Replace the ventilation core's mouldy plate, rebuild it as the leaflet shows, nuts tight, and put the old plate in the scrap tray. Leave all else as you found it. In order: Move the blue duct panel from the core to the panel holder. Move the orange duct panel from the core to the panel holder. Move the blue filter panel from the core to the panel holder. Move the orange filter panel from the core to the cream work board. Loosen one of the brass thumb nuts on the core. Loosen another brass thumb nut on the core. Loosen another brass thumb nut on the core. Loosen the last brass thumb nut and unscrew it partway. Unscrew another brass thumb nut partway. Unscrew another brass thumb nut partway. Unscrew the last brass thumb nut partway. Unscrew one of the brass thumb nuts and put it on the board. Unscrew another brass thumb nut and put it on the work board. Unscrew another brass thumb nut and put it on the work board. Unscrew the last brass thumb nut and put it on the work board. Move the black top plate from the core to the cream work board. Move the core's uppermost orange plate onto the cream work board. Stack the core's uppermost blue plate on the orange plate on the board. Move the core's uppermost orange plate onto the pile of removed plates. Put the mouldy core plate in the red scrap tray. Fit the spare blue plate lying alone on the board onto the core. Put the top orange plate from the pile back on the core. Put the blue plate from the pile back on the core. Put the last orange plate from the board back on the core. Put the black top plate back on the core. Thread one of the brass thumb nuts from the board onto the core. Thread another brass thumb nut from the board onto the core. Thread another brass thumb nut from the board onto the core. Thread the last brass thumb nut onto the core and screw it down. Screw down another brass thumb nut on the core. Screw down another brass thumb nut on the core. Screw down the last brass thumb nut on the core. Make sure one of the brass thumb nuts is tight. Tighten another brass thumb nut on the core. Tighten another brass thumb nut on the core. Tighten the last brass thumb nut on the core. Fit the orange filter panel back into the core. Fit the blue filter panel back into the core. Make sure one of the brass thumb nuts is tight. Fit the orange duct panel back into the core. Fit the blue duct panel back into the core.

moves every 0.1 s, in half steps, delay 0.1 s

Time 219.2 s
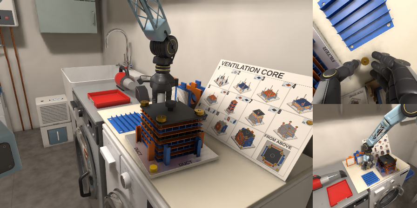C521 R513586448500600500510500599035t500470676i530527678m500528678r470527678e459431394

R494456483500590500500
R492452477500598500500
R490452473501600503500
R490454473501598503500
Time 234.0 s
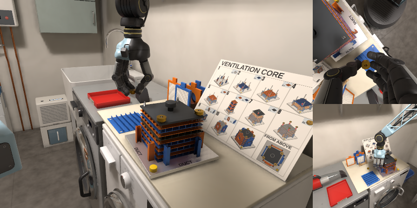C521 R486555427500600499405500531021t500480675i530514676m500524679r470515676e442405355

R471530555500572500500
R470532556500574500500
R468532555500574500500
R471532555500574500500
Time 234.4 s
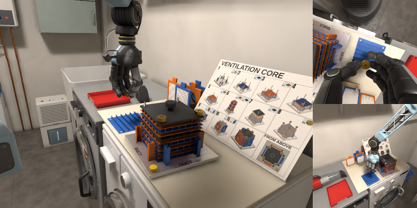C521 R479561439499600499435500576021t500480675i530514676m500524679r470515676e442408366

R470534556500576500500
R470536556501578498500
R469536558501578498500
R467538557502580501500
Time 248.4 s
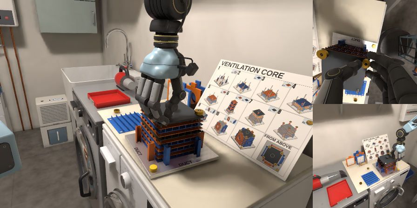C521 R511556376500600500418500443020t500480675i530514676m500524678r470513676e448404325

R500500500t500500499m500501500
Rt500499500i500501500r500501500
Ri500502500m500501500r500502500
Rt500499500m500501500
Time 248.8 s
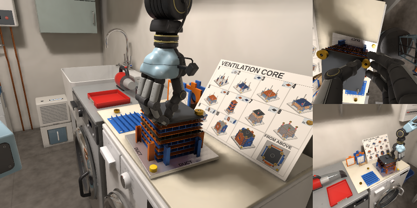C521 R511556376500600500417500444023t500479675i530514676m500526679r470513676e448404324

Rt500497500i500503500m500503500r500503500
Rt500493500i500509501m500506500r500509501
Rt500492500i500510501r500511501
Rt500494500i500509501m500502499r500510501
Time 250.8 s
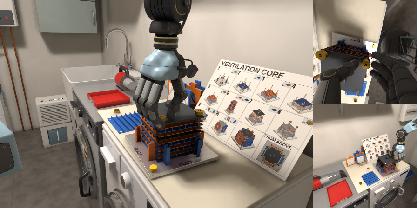C521 R511557376500600500417500444033t500471675i530527678m500528678r470527678e451406319

hold
hold
hold
hold
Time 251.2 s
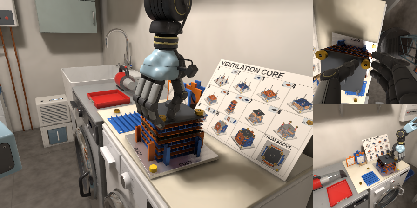C521 R511557376500600500417500444034t500471675i530527678m500528678r470527678e450405321

Rt500501500i500498500m500498500r500498500
Rt500505500i500495500m500494500r500495500
Rt500508500m500495500
Rt500504500i500495500m500495500r500496500
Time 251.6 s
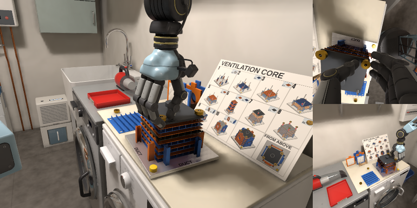C521 R511557376500600500417500444029t500473675i530524678m500525678r470524678e450405321

Rt500504500i500495500m500500499r500496500
Rt500504500i500495500r500496500
Rt500501500i500500499m500498500r500501500
Rt500504498i500499499m500495499r500499499
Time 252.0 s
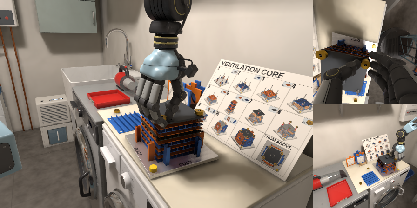C521 R511557376500600500417500444024t500477676i530519678m500525678r470520678e450405321

Rt500508497i500498499m500492499r500497499
Rt500510497i500496499m500492498r500496499
Rt500509497m500492498r500496499
Ri500497499m500490497r500497499
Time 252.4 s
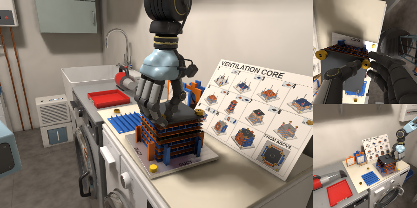C521 R511557376500600500417500444021t500480675i530517677m500524679r470518677e450405321

R500498500m500489497
R500496500i500498500
R500494500e498500492
R500494500r500499500e499500490
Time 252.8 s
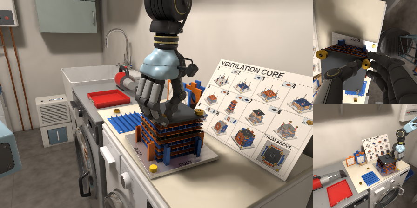C521 R511556376500600500417500444021t500480675i530514676m500524679r470515676e450405321

Re500500496
hold
hold
R498486499e493498489
R497470501500502500500e486496480
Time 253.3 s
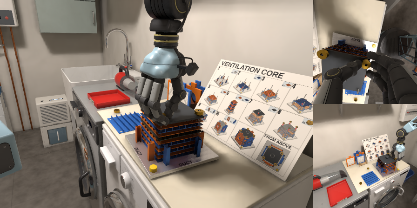C521 R511556376500600500417500444021t500480675i530514676m500524679r470515676e450405320

R496464507500506500500e483496481
R494466518500512500500e486496488
R491472536500522500500e490496506
R482478554500530500500
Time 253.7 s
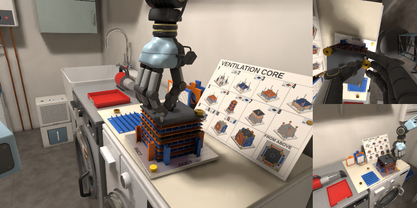C521 R510549378500600500415500447021t500480675i530514676m500524679r470515676e447404317

R476486569500534500500
R474492577500536500500
R473496579500538500500
R473502579500538500500
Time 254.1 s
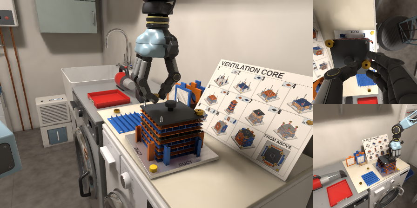C521 R505546391500600500405500470021t500480675i530514676m500524679r470515676e446404324

R471506578502538501500m500488496
R473508579502538501500
R473512579500538500500
R473518579500538500500
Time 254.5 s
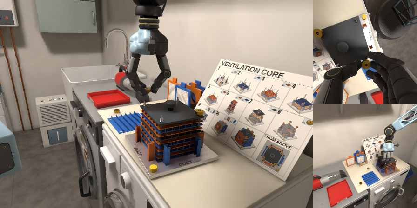C521 R499547408500600500400500498021t500480675i530514676m500524679r470515676e449405333

R474524577502538501500
R474528573502538501500
R475532571501538498500
R474534573501538498500
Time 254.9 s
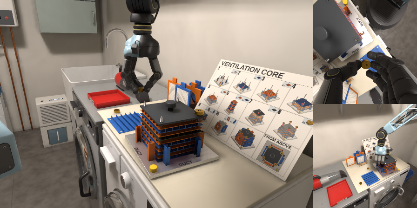C521 R493552425499600499404499527021t500480675i530514676m500524679r470515676e455409344

R474534573501540498500
R475534571502540501500
R473536570502538501500
R475536571501538498500
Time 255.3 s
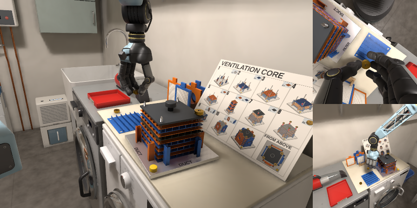C521 R488559440499600499416500554021t500480675i530514676m500524679r470515676e459414358

R475536571501538498500
R475536571501538498500
R475538571503538499500
R475538571502538501500
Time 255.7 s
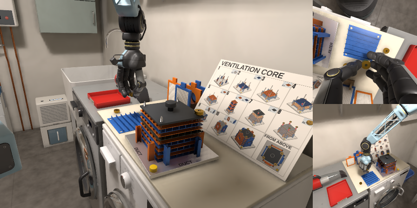C521 R483567455500600499434501576021t500480675i530514676m500524679r470515676e460420373

R474538568500538500500
R476538569501538498500
R476540565501536498500
R479540557501534498500
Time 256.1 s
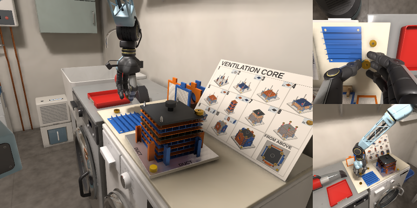C521 R477576470500600499459501591021t500480675i530514676m500524679r470515676e459427388

R485540542503528499500
R490538529503522499500
R496536514502512501500t500507498m500487496
R498530503
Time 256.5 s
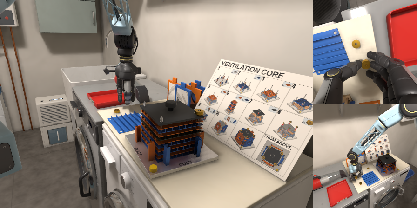C521 R474585480500600500480500598021t500480675i530514676m500524679r470515676e457434399

R501518498
R500504500501500498500
hold
hold
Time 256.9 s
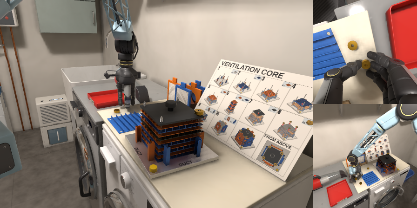C521 R473589481500600500481500598021t500480675i530514676m500524679r470515676e457437402

hold
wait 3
R501502498
R501506498
R500510500
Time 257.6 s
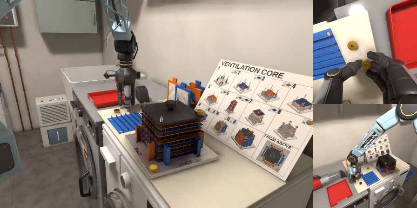C521 R473589481500600500481500598021t500480675i530514676m500524679r470515676e457437402

R500510500
R500510500
R500510500
R500510500
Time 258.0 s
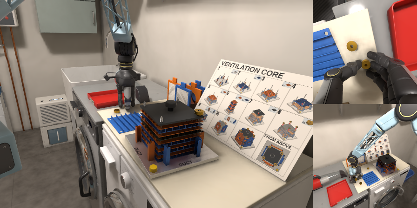C521 R473591481500600500481500598021t500480675i530514676m500524679r470515676e458438403

R498510499
R499498497
hold
R500500500
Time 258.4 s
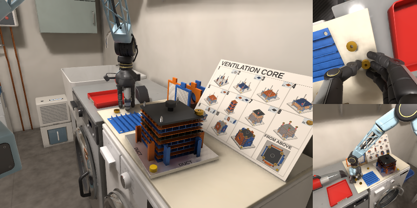C521 R473592481500600500481500598021t500480675i530514676m500524678r470515676e458438403

hold
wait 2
Rt500504499m500493498
Rt500499500m500499500
Ri500501500m500501500r500501500
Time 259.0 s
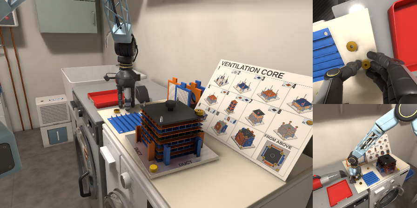C521 R473592481500600500481500598021t500479675i530514676m500524678r470515676e458438403

hold
Rt500500499i500502500m500501500r500502500
Rt500499500i500502500m500502500r500502500
Rt500495500i500506500m500506500r500506500
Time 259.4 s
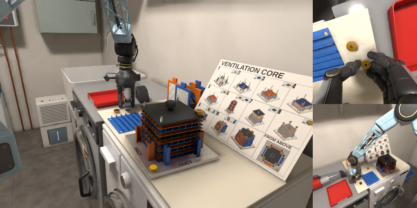C521 R473592481500600500481500598024t500478675i530515676m500525678r470516676e458438403

Rt500492500i500510501m500508500r500509501
Ri500510501m500506499r500509501
Rt500496500i500507501r500506501
Ri500504501m500499500r500504501
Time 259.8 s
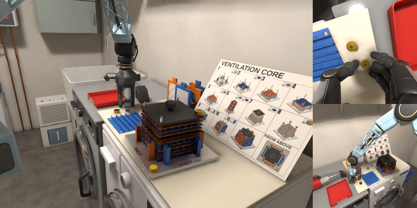C521 R473592481500600500481500598038t500471675i530524677m500532678r470524677e458438403

Rm500498501
R500490500m500497501
R500472500m500496500
R503458495500512500500
R509456484500530500500
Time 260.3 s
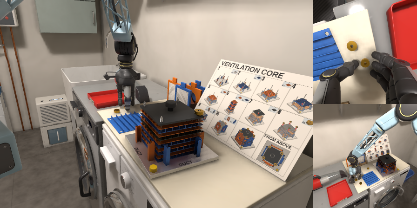C521 R473589481500600500481500598036t500470675i530527678m500529678r470527678e457437402

R519458472500552500500
R530456457499570502500
R539454444499582502500
R546454436500590500500
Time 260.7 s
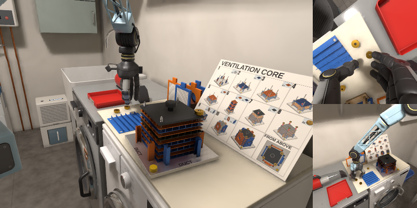C521 R477580475500600500517500599034t500470675i530527678m500528678r470527678e452429396

R548454433500594500500
R549454431499596502500
R549456431497596501500
R549456431497594501500
